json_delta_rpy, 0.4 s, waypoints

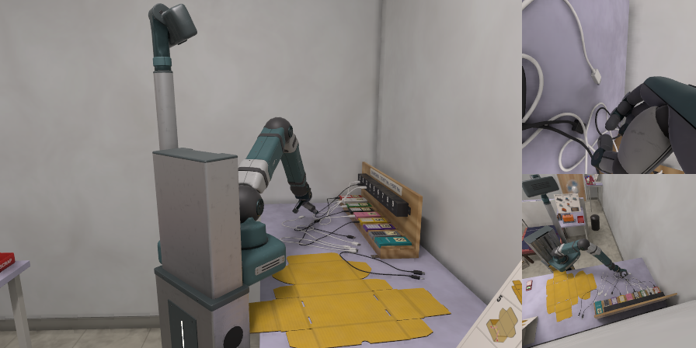R 723 253 58, 63 -29 -72, 42 91 0, 2, tips 18 35 107, 19 59 108, 6 44 74. Base. Camera -574 -739 580, 68 71 -20, 72 -70 -3

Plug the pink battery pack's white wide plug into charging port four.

{"arm": {"position": {"x": 6.9, "y": 1.9, "z": -19.4}, "rotation": {"roll": 0.0, "pitch": 0.0, "yaw": -0.1}, "thumb": {"thumb_x": 0.0, "thumb_y": -0.2, "thumb_z": 0.1}, "index": {"index_x": -0.1, "index_y": 0.3, "index_z": 0.1}, "middle": {"middle_x": -0.3, "middle_y": -0.4, "middle_z": 0.0}}, "base": {"forward": 0.1, "left": 0.0, "turn_left": 0.0}}
